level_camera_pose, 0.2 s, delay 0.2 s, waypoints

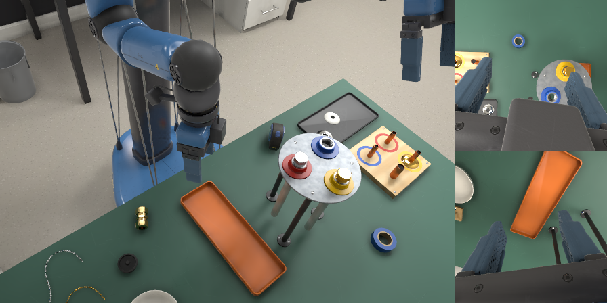R 15 576 406, 9 99 -8, 28 5 96, 65. L 404 370 499, 27 84 -47, -86 -1 -51, 94. Base. Camera 859, 9 79 60, 99 -12 0
R504644351509599492528505596065 L601592375527584453414499449094 B500500500

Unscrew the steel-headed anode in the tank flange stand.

R527639356510599494579496561061 L602592376529582451415499448094
